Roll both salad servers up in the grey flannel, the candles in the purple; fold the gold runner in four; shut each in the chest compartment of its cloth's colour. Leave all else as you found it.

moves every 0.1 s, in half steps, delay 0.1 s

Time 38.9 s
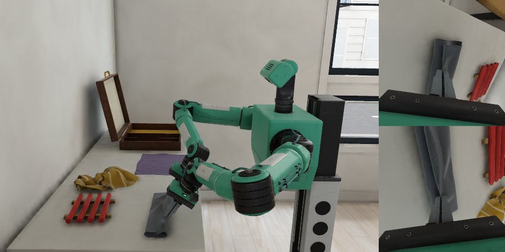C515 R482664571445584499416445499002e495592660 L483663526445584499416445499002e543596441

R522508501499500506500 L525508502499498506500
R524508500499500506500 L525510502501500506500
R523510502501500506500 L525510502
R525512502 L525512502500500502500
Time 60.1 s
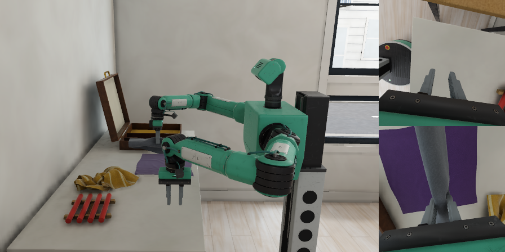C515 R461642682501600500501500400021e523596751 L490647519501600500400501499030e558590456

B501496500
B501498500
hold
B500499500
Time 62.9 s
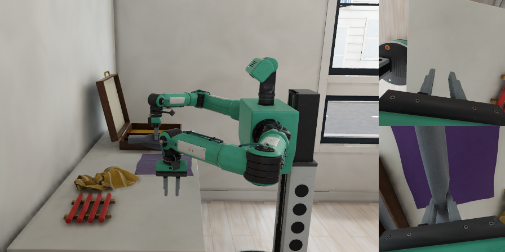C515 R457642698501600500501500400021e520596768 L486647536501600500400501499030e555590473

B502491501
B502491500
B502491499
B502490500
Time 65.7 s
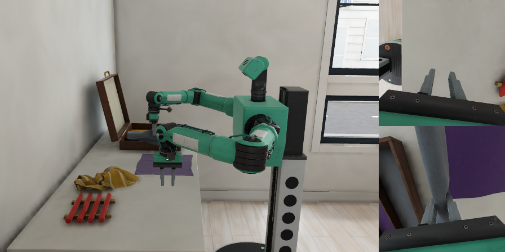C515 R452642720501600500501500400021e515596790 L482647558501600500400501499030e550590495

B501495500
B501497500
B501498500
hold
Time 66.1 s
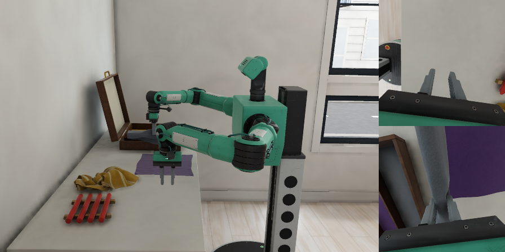C515 R452642723501600500501500400021e514596792 L481646561501600500400501499030e549590497

B500498500
B500496500
B501495500
B502493500
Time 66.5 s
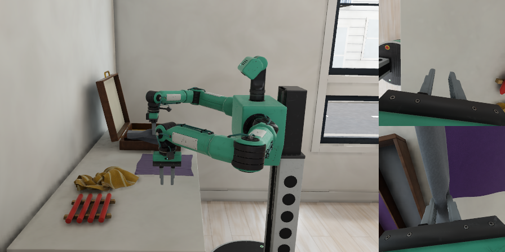C515 R451642723501600500501500400021e514596793 L481647561501600500400501499030e549590498

B502492500
B502491500
B502491500
B502491500
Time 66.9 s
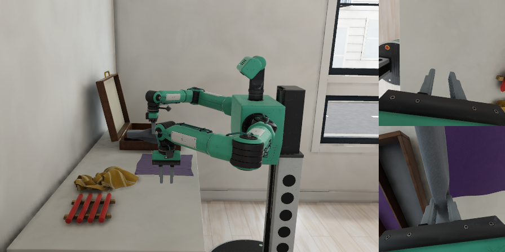C515 R450642727501600500501500400021e513596796 L480647565501600500400501499030e548590502

B501491500
B501492500
B501494500
B501496500
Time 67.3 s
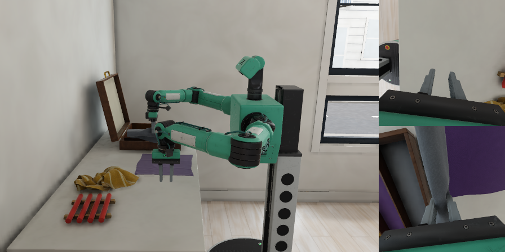C515 R450642731501600500501500400021e512596800 L479647569501600500400501499030e548590506

hold
hold
hold
hold
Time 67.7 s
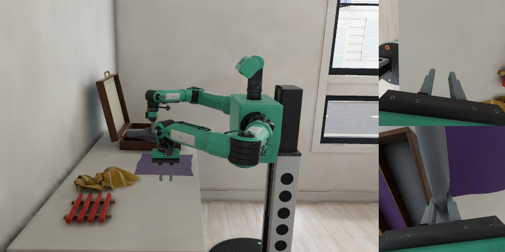C515 R449642732501600500501500400021e512596801 L479647570501600500400501499030e547590507

hold
hold
R499504504498500500500
R493510507496500501500
R490516512496500501500
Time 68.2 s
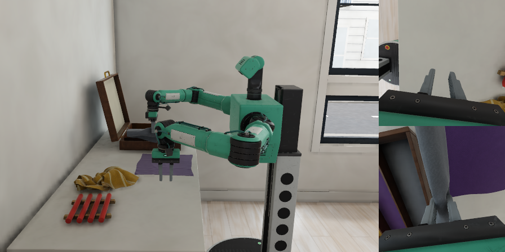C515 R449643732501600499501499400021e512596801 L479647570501600500400501499030e547590507

R488520516494500501500
R489520518492500501500
R489518520494500501500
R491516522494500501500
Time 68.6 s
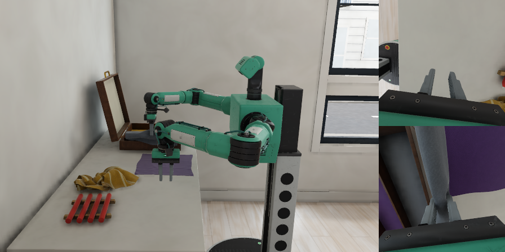C515 R446647735500600495501495400021e514598803 L479647570501600500400501499030e547590507

R493512521492500501500
R494510523490500502500
R494508525490500500500
R494506527488500500500
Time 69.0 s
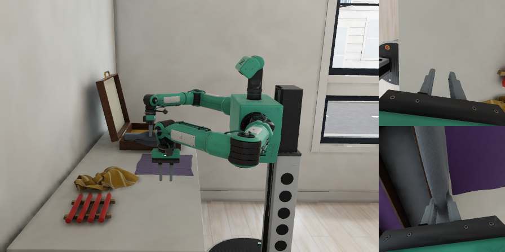C515 R444651740500599489501489401021e517601805 L479647570501600500400501499030e547590507

R495506529488500500500
R496506529488500500500
R498506527488500502500
R500508526488500502500
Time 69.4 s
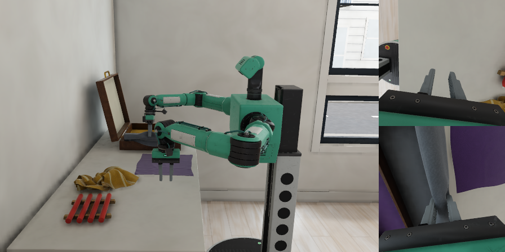C515 R443653746501598479501479402021e521603808 L479647570501600500400501499030e548590507

R502512524488500500500
R502514524488500500500
R501518520488500500500
R501522516490500500500
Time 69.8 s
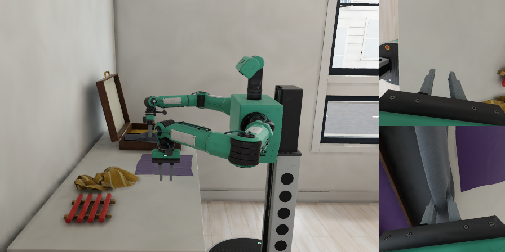C515 R442656751500596470501470404021e526605811 L479647570501600500400501499030e547590507

R502524514492500501500
R504526510494500501500
R503526508496500501500
R502526510498500500500
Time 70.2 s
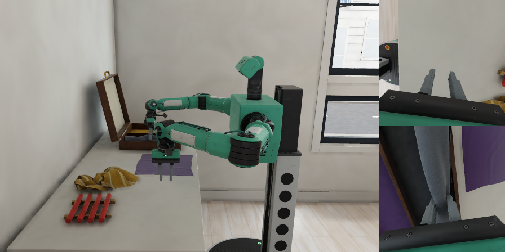C515 R442662754500593464501464407021e528608812 L479647570501600500400501499030e547590507

R500522514498500500500
R501518518
R501512520
R503508518
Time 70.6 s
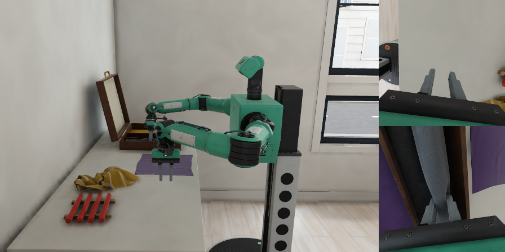C515 R442667757501593462501462407021e529610813 L479647570501600500400501499030e547590507

R502506512
R501502506
hold
hold
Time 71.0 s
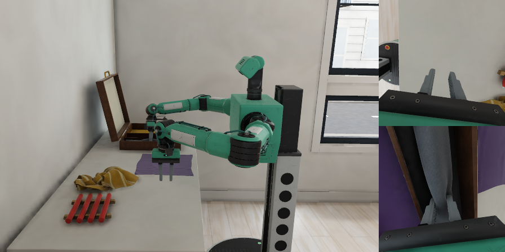C515 R442669760500593462501462407021e530610813 L479647570501600500400501499030e547590507

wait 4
R502500500506500499500e493492497
R502502500512500500500
hold
R502500500
